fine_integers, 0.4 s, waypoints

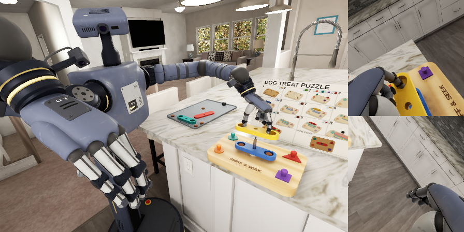R 367 -440 1232, 0 0 -100, 100 0 0, 96, tips 15 -12 123, 21 106 124, 4 106 125, -13 107 122, -28 104 102. L 616 59 1074, -9 -19 -98, -91 41 0, 50, tips 15 -3 124, 15 -90 126, 7 -45 62, -10 -43 56, -22 -42 51. Base. Camera 540 -584 1409, -35 85 -40, 94 34 -9
36670,-44027,123238,-22202,-22214,-10,9600,1494,-1203,12306,2112,10564,12424,395,10633,12532,-1255,10668,12163,-2815,10435,10223,61621,5886,107369,16079,-24850,1709,4955,1473,-315,12440,1480,-9023,12557,665,-4517,6247,-983,-4314,5582,-2182,-4181,5066,0,0,0

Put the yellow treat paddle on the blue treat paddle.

36599,-43945,123267,-22205,-22216,-6,9600,1492,-1200,12307,2112,10562,12425,393,10631,12533,-1256,10666,12164,-2816,10434,10224,61929,5765,106923,15994,-24880,1763,3437,1573,-2529,12344,1630,-6886,12472,668,-4480,6268,-993,-4337,5566,-2126,-4136,5150,-10,4,3
